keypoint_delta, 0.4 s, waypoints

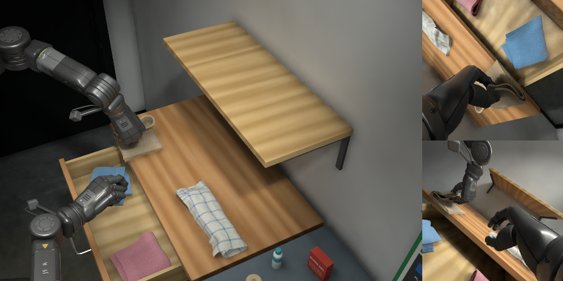R -247 915 792, 45 70 55, 45 -71 54, 22, tips 15 28 125, 24 65 125, 6 65 125, -10 40 66, -21 39 60. L -250 940 1053, 1 72 70, -47 -61 64, 3, tips 15 -31 126, 24 -49 125, 7 -50 126, -10 -43 56, -22 -42 51. Base. Camera 1771, 0 68 73, 100 1 0

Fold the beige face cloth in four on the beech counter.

R500500500498503498502497503t500500500i500501500m500500500r500500500l500500500 L504505490499494503495490510t501482494i498507497m498507497r500500500l501501501
